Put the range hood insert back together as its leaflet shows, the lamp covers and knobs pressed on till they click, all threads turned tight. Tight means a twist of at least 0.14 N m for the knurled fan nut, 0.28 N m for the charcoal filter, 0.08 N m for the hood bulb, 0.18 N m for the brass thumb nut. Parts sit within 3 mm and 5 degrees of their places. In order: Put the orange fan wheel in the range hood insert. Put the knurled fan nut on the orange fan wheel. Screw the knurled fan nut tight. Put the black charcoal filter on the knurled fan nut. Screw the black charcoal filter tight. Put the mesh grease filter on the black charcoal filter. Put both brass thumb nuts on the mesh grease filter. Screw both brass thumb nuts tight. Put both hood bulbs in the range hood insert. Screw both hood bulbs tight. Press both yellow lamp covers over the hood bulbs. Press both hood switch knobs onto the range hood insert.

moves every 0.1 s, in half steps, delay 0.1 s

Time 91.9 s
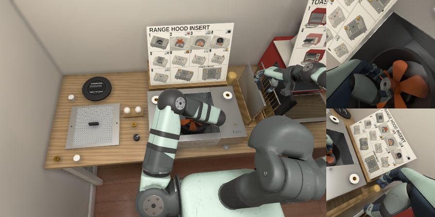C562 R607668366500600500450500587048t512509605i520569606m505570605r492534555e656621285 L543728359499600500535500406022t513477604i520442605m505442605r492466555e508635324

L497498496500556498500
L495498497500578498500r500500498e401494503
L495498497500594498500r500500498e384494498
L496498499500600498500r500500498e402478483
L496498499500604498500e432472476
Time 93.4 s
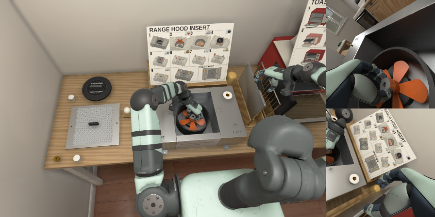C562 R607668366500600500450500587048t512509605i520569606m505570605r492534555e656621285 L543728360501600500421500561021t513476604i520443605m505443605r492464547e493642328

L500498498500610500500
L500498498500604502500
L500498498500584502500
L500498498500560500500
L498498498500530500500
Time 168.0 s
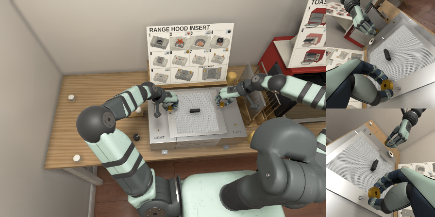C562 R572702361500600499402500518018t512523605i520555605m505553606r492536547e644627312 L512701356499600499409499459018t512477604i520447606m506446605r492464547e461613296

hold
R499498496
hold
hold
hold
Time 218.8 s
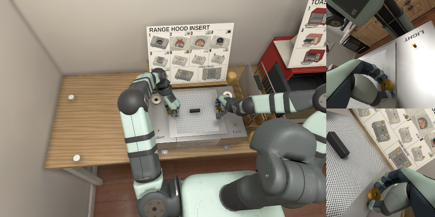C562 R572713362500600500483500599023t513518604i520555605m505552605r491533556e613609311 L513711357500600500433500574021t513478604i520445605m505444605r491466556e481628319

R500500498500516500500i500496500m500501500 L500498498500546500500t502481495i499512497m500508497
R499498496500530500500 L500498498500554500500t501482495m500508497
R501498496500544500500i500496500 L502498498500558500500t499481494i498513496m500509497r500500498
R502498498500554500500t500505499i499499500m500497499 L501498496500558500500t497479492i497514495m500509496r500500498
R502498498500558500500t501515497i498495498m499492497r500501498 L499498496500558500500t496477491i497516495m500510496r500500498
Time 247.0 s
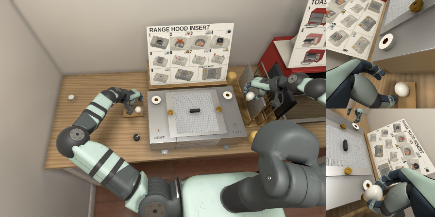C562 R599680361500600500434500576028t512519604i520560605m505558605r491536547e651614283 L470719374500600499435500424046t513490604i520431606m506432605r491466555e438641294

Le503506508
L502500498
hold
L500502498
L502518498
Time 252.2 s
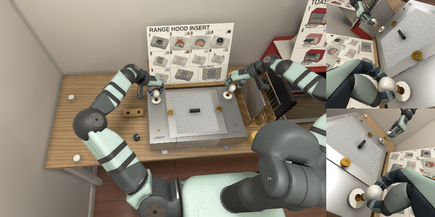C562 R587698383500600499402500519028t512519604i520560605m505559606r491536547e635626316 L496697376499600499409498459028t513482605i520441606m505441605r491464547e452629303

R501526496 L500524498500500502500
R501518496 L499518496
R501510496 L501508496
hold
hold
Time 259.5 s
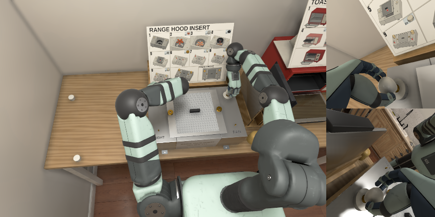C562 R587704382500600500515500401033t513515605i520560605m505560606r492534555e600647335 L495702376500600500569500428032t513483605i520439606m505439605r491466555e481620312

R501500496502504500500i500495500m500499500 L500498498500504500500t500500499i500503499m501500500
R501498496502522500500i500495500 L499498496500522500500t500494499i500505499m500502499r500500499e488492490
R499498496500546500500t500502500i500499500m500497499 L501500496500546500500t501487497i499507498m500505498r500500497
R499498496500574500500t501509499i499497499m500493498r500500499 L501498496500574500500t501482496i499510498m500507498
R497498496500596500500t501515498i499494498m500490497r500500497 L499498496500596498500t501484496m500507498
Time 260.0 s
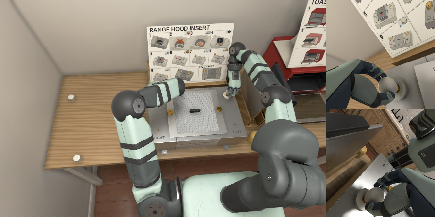C562 R587704382500600500492500400031t513514605i521556606m505559606r492534555e604645335 L496702376499600500551500414028t513481604i520440606m505440605r491466554e473618307

R497498496500608500500t501517496i498492497m500489496 L497498494500608498500i499511497m500508497r500500498
R498498498500610502500m500488496 L499498494500610498500r500500498
R500498500500608502500i499492498r500500498 L499498496500610500500r500500498e423544472
R500498500500610500500t500514497i499491498r500500498 L499496496500610500500r500500498
R500498502500610500500r500500498 L499496496500610498500
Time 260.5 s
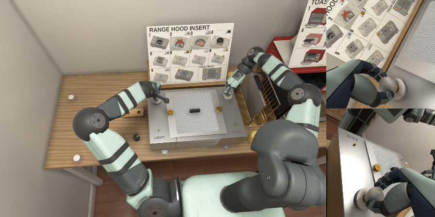C562 R587704382500600500414500450027t514518604i520557605m505559606r492534552e626634326 L495702375499600500458500409027t513480604i520440605m505440605r491466551e451626298

R502498502500610502500r500500498 L500496498500610498500r500499498
R505498503500608502500 L498496498500610500500
R507498503500610500500t498514497r500501498e560494458 L498496500500610500500
R507500503500610500500 L498496500500610500500t502485496i498512497r500499499
R507500503500612500500 L500496500500610500500
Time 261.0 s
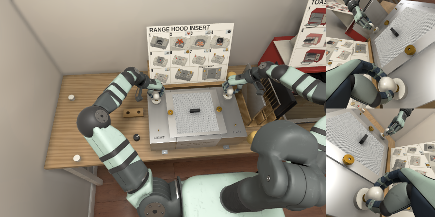C562 R586704382500600499411500545027t514518604i521557605m506559606r492535549e643630314 L495702376500600501401500486027t513480604i521440605m505440605r491465548e458631310

R509500503500612500500r500501499 L500496500498610500500
R509500503502610498500 L500496500498610502500
R510500500500610498500 L500496500500610502500
R510498500500610498500e408470531 L500496502500610502500e589564551
R510500498500612498500e388480538 L500496502498610502500
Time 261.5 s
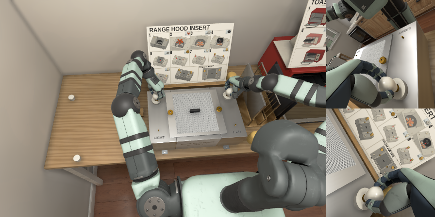C562 R586704383499600499488501599027t515518604i521556605m506559606r492536548e631622315 L495702376501600501435500576027t513479604i520439606m505439605r491464548e480643325

R510500496500610498500e381492539 L502496500498606502500t501488497i498514497m500511497r500499499
R510498496500590498500t496514497r500501499 L502496500500588502500e559530515
R509498495500566498500e420504519 L502496500500564502500
R509498493500538498500t495515496i498493498m499490496e449502510 L502494498500534502500
L502496498
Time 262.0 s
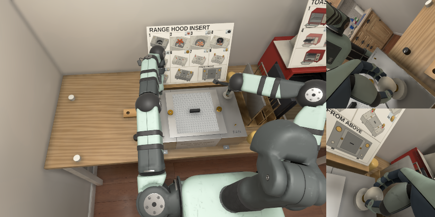C562 R586704383499600500561501579027t515517605i521556605m506558606r492537547e609621322 L495702377501600499506501600027t512478604i520439606m505438605r491464547e492649328

hold
Lt504489497
L502496498502500502500t503491498i499510497m500509497
R505498495 L502496498502504502500t501497499i500504499m500503499
R504498497t495511497i499494498m500492497 L502496498502506502500t500501500i500499500m500499500
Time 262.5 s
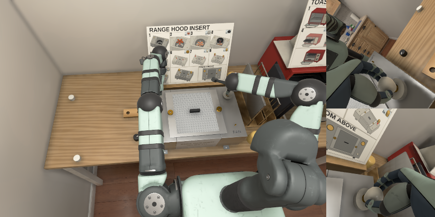C562 R586704384499600500563500578027t515517604i520556605m505558606r492537547e608621322 L495702377501600499510501600028t511478604i520439606m505438605r491463547e492648328

R504498497500504498500t498504499i500498499m500497499
R503498495500508500500t501500500i500501500m500501500e482500501 L504496497t500501500i499499500
Rt501500500e484498499 Lt500502500m500500499
Ri500502500m500501500 L503498495500496502500t500504500i500498500m500498500
Rt500499500m500501500 L503498493500476502500t500508501i500494500m500495500r500501502
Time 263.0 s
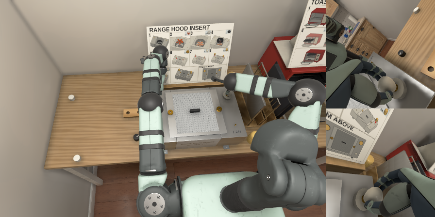C562 R586704383499600501566500575031t515515604i520557605m505559606r492537547e606620321 L495702377501600500511500599033t511481604i520436606m505434605r491463547e492649328

R502500498500496500500t500497500i500503500m500503500 L503500493500452502500t501509501i500493499m500494500r500502505
R501500496500478498500t499494500i500509500m500508500r500499502e513492494 L501500494502424500500i500497500m500497500r500502505
R503500495500454498500t498491500i500510500m500509499r500499504 L499498494502404500500r500502505
R503498495500424500500t498495500r500499504 L499496492500392500500i500501500m500502500r500501504
R501498496500402502500t498500500r500499505 L499496492500390500500
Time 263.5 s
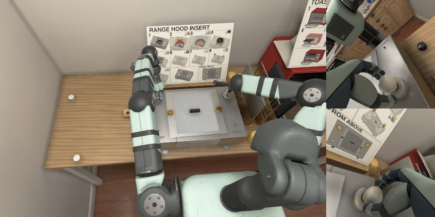C562 R587705383500600499539500592048t514507605i520567605m505568605r492536550e615617318 L495702377500600500444500583046t512489605i520431606m505430605r491467553e481642325

R502498498500392502500t499503500r500499504 L501496494500390500500r500500502
R500500498500390500500r500499504 L501498496500392500500
R500500498502390500500 L499500496502390500500e406478442
R498498498502390502500 L499500496502390500500
R497498496500390502500 L497498494500392500500
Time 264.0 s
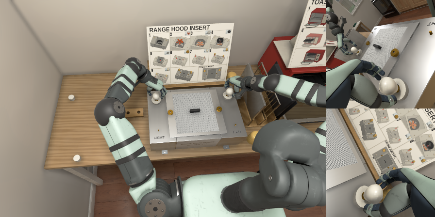C562 R587705383500600500445501584046t513510605i520568605m505569605r492534555e639623311 L496702376500600500400500497046t512489605i520431605m505431605r491467555e457633310

R499498496500390500500 L499498496500390500500
R502498498500390500500 L500498498500392500500
R502500498500390502500 L500500500500392500500
R502500498500390502500 L502500500500390502500e498490488
R501500496500392500500 L502500498500390502500
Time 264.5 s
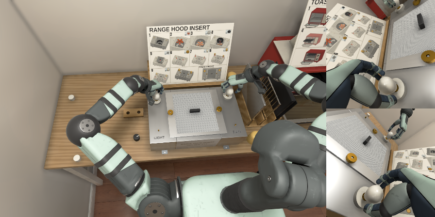C562 R587704382500600500400500498046t513510605i520568605m505569605r492534555e633630320 L495702375500600499448499415046t512489605i520431605m505431605r491467555e446632299

R501498494500392500500 L502500498502390502500
R501498494500390500500 L502498500502394502500t501498500i500502500m500502500
R501500494500390500500 L502498500502412502500t501495500i500505500m500505500
R503500493500396500500t500502500i499498500m500498500 L502498500500436500500
R501498494500414500500t500505500i499495500m500495500e433546525 L500500500500468500500t500495500i500505500m501505500
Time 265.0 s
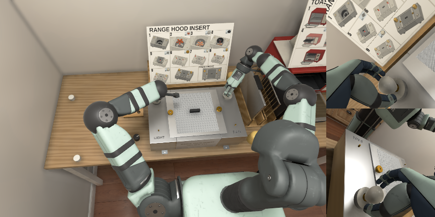C562 R587705382500600500447500415046t513510605i520568605m505569605r492534555e613643333 L496702375500600500528500404038t513486605i520435605m505435605r491467555e462624307

R499498494500438500500i500495500 L500498498500494500500t500496500i500505500m501505500
Rt499505500i500495500m500495500 Lt500496500i500506500m500505500
R499498494502496498500t499504500i500495500m500495500 L499498496t500496500i500506500m500506500
Rt500504500i500495500m500495500 Lt499500500i500501500m500501500
R503500495500502500500t500499500i500495500m500495500 L502500498500504500500t500494499i499504499m500503499r500500499
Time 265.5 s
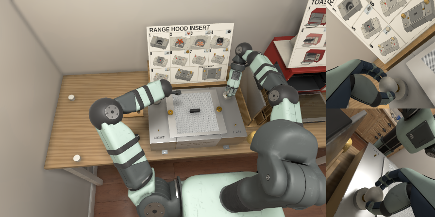C562 R587704382500600500471500404032t512516605i520560605m505561605r492534555e607645334 L495702376500600500531500405030t513483605i521440606m505440606r491467555e463624307

Ri500495500m500498500 L501500496500526500500t501487497i499506498m500506497r500500498
R501498496500506500500i500498500m500501500 L501498496500552500500t502482496i499509498m500509497r500500497
R499498496500524500500t501508499i500498499m500497499 L499498496500580500500t501484496e426534467
R499498496500548500500t501514498i499495499m500494498r500500498 L499498496500602498500t501484496i499510498m499510497r500500498
R500500498500578500500t501514497m500493498 L499498496500616498500r500500498
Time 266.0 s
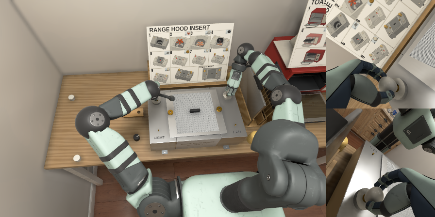C562 R587704382500600500455500411029t513517604i520558605m505560605r492534555e611643334 L495702375500600499478499403028t513480604i520440605m505440605r491466552e449629301

R500500498500604500500t501511498i499495499r500500498 L501498496502622500500r500500498
R502498498500618500500t500512498i499493498m500493498r500500498 L502498498502622500500m500510497r500500498
R502498500500620502500t500513497i499492498m500492498r500500498 L500498498500622500500
R502500502500620502500t500515497i499491498m500491498r500500498 L500498500500622500500r500499498
R502500502500620500500t500516496m499490497r500500498 L500498500500622500500
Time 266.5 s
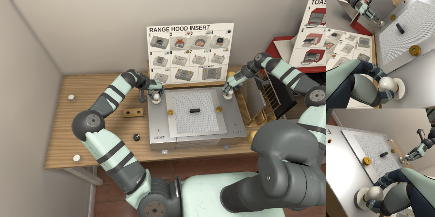C562 R586704382500600500400500492028t513518604i520558605m506560605r492534551e633631321 L495702376500600500403500476027t513480604i520440606m505440606r491466549e452633307

R502500502500622500500r500500498e559480450 L500498500500622500500
R503500504500620500500i498490497r500500498 L500498500500622500500r500499498
R505500503500622500500r500500498 L500498500500622500500
R505502503500622498500 L500498500500622502500
R507500503500622498500 L500498500500622502500
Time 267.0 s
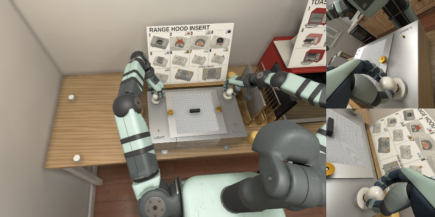C562 R586705382499600499448501586027t514519604i520558605m505559605r492534549e639623312 L495702376501600501435500576027t513480604i521440606m505440606r491465547e479641324

R508500501500622498500r500501499e411468524 L500498500500618502500
R508500501500624498500e386476536 L500498500498600502500
R508500499500620498500 L500498500500574502500i498512497r500499500
R508500499500600498500t497516496r500501499 L500498498500540500500
R508500497500576498500 L500498498502514500500
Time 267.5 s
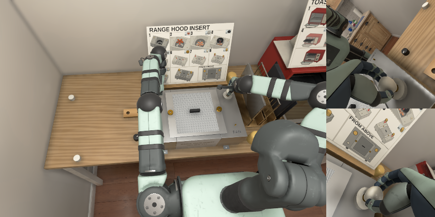C562 R586705383499600500547501588027t515518605i520557605m505558605r492536547e613618319 L495703376501600499507501600027t512479604i520440606m504439606r491464547e492648328

R508500497500544498500
R507500495500518498500t496517495i499492498m500492497 L502496498502498502500
hold
hold
R505500495 L502498498502502500500t503489497i499509498m501510497
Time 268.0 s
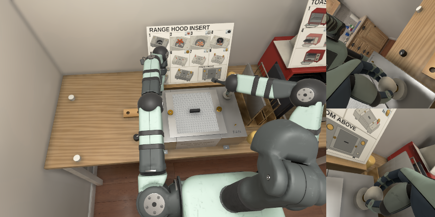C562 R586705383499600501563500577027t515517604i521557605m505558605r492536547e607619321 L495703376500600499509501600027t511479604i520440606m504439606r491464547e492648328

R504500497t496513497i499494498m500494498 L502498498502504500500t501496499i499504499m500504499
R504500497498504498500t499504499i500498499m500498499 Lt500501500i500499500m499500500
R503500495498508498500t500499500i500501500m500501500 Lm500499500
L502498498
Rt500499500i500501500m500501500 L502498498502496500500t500501500i500500499m501500500
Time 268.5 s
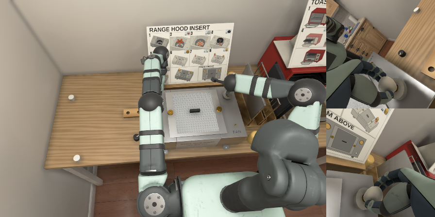C562 R587705383500600501566499575031t515515604i521558605m505559605r492536547e605619321 L495703377501600500512500599031t512480604i520437606m504436606r491464547e493648328

R502500498i500501500m500501500 L501498496502476502500t500503500i500498500m500498500
R502500498498496500500t500498500i500503500m500503500 L501500496500452502500t500507500i500495500m500495499r500501502
R502500498500478500500t499494500i499508500m500507500r500499502 L501500496500424500500t501509501i499492500m500493499r500502505
R502500498500454500500t498492500i499509500m500508500r500499504 L499500494502402500500t501507500i500496500m500496499r500502506
R502498498500424500500t498495500r500499504 L499496492502392500500m501499500r500501505e440458477
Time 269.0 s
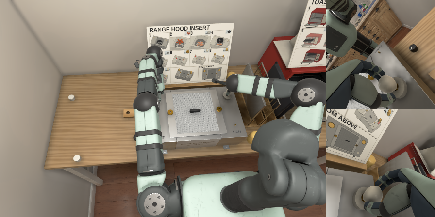C562 R587705383500600500553500585043t514510604i520566605m505566605r492535549e610618319 L496703377500600500461500592046t512488605i520430606m505430606r491466551e485645327

R501498496500402500500t498500500r500499505 L499496492502390500500i500501500r500500504
R501498496500392502500r500499504 L501496492500390500500
R500498498500390502500r500499504 L501498494500390500500m500501500
R498500500500390502500e593542483 L499500496500390500500
R498498500502388502500 L498500498502390500500
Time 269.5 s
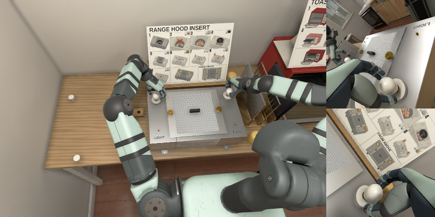C562 R587705383500600499463501593046t513510604i520568605m505568605r492534555e637622312 L496702376499600500401499517046t512489604i520431606m505431606r491466555e462634314

R500498498502388502500 L498498498502390500500
R499498496500390500500 L499498496502390500500
R499498496500390500500 L501498496500392500500
R499500496500390502500 L502500498500390500500e471500470
R502500498500392502500 L500500500500390500500
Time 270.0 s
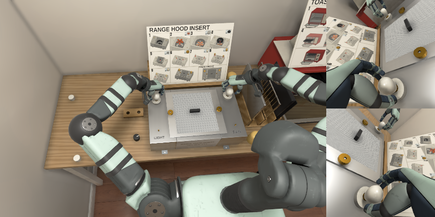C562 R586705382500600500402500518046t513510604i520568605m505568605r492534555e637629318 L495702375500600499432499426046t512489604i520431606m505431606r491466555e445634300

R501500496500392500500 L500500500500390500500
R501500494502392500500 L502500500502392502500
R503500493500390500500 L502498500502396502500t500498501i500502500m500502500
R503498493500390500500 L504498499502412502500t500495501i500505500m500506500
R501498494500394500500t500502500i500498500m500498500 L502498500500436502500t500495500
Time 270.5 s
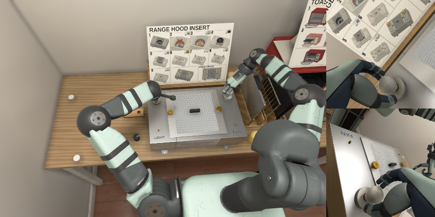C562 R587705382500600500432500427046t513510604i520568605m505568605r492534555e617639331 L495702375500600500519500402042t513488605i520433606m505433606r491466555e458626306

R501498494500414498500t500505500i500495500m500495500 L500500498500468500500t500495500i500505500m500506500
R499500494500438498500 L499500496500494500500t500495500i500506500m500506500
Rt500505500i500495500m500495500 Lt500496500i500506500m500506500
R499498494500496500500t500504500i500495500m500495500 Lt500495500i500506500m500501500
Rt500504500i500495500m500495500 Lt500496499i500502499m500503499
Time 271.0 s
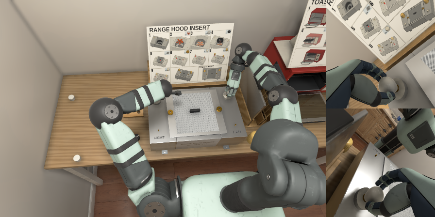C562 R587705382500600500472500404034t513515605i520562605m505562605r492534555e608646335 L495703376500600500531500405030t513483605i520440606m505440606r491466555e463625308

Rt500499500i500496500m500495500 L502498498500504500500t500490498i499505499m500506498r500500499e492512503
Ri500496500m500499500 L501498496500524500500t501484496i499508498m500509497r500500498
R499498496500506500500i500496500 L499498496500550498500t501483495i499510498m500510496
R499498496500524500500t500502500i500501500m500499500 L499498496500582498500t501482495m499511496r500500498
R499500496500548500500t501509499i499498500m500495499r500500499 L499498496500604498500i499511497r500500498
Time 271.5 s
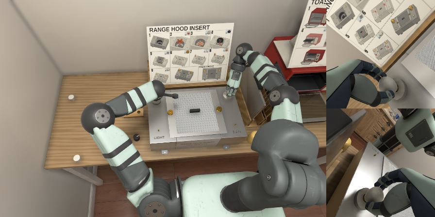C562 R587705382500600499464500407032t512515605i520558605m505560606r492534555e609646334 L495703375500600500497500400028t513480604i520440606m505440605r491466553e453628303

R499500496500578500500t501515497i499495498m500492497r500500497 L500498498500616500500t501483496r500500498
R502498498500604500500t501512498m500493498 L500498498500620500500r500500498
R502498498500618500500t500513498i499493499m500492498 L500496498502622500500
R502498500500620500500t500514497m500491497r500500498 L500496498502624498500t501483495i498510498r500500498
R502498500500620500500t501515497i499491499m499490497r500500498e588466444 L500496500500624498500
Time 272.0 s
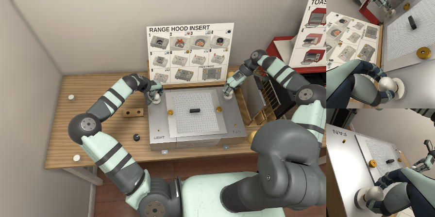C562 R586705382501600500404501471028t513518604i520558606m506560606r492534552e628632324 L495703375499600500411500455027t513480605i520440605m504440605r491466550e448634303

R502500502500620500500t501516496i499490497m499489496r500500498 L500498500500622500500
R504500501500620500500r500500498 L500498500500622500500r500499498
R504500501500622500500r500500498 L500496500500622500500
R504500501500622500500r500500498 L500496502500622500500
R504500501500622500500 L500496502500622500500
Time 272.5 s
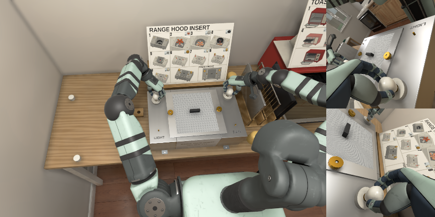C562 R586705382500600499431501572028t514518604i520558605m505559606r492534549e641626312 L495703376501600500419501559027t514480604i520440606m504440606r491465548e474638322

R506500501500622498500 L502496500500624502500t499484495r500499499
R506500501500622498500t499516496r500501499 L502498500500620502500e586552529
R506500499500622498500 L502498500500600502500
R508500499502620498500e373492540 L502496500500574500500
R508500499502600498500 L502496500502540500500
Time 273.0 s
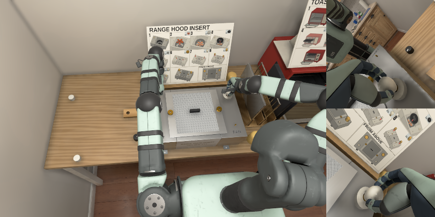C562 R586705383499600500532501595028t515518605i521558605m505558605r492535548e618618318 L495703376501600499501501600027t512479604i520439606m504439606r491464547e492647328

R508500497500576498500t497517496m500491497r499501499
R508500497500544500500 L504496497502502502500
hold
R507500495498504498500 L504496499
R507500495498502498500
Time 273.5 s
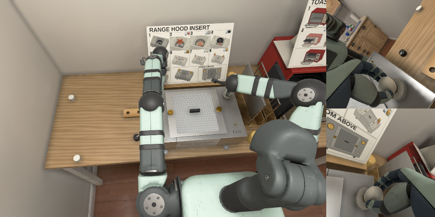C562 R586705383499600501563500578028t514517605i521557605m505558605r491536547e607620321 L495703376500600499509501600027t512479604i520439606m504439606r491464547e494647328

Lt502486496i499512497m501513496
Rt498515496i499494498m500494498 Lt501489497i499510498m501510497
R506500497498504500500t499506499i499498499m500498499 L504496497502502500500t500496499i499504499m500504499
R506500497498508500500t500499500i500501500m500501500 L502496498502504500500t500501500i499500500m499500500
L502496500502504500500i500499500m499499500
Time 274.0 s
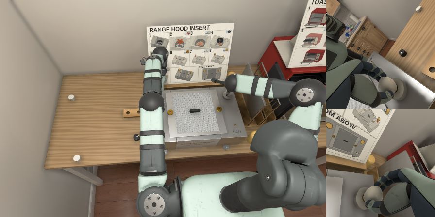C562 R587705383499600500565500576030t514516605i521558605m505558605r491536547e606620321 L495703376501600499511501599029t512480604i520438606m504438606r491464547e494647328

Ri500501500m500501500 Li500499500
Rt499500500i500501500m500502500 Lt500501500m500500499
R502500498500498500500t499499500i500503500m500503500 L503500495502496502500t500503500i500498500m500498499
R502500498500480500500t499495499i500507500m500507500r500499502 L501500496502480502500t500507500i499495499m500495499r500501502
R500500498500456500500t498493499i500509500m500508500r500499504 L501498496500456500500t501509500i499493499m501493499r500502505
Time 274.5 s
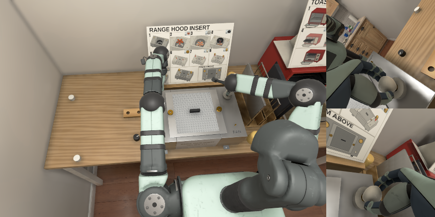C562 R587705383500600500562500578037t514513605i521562605m505562605r491535547e608619321 L496703377500600500506500600036t512483604i520434606m504434605r491464547e493647328

R500500498500426500500t498495499i499507500r500500505 L501498494500426500500i500496500m501496500r500502506
R498498498500404500500t499499500r501499505 L499498492502404500500m501499500r500501505
R497498496500394500500t500502500r501499504 L499496494502392500500i500501500r500500504
R499498496502390500500m500501500r500499503 L499496494500390500500i500501500
R499498496502390502500r500500502e594542481 L499498494500392500500
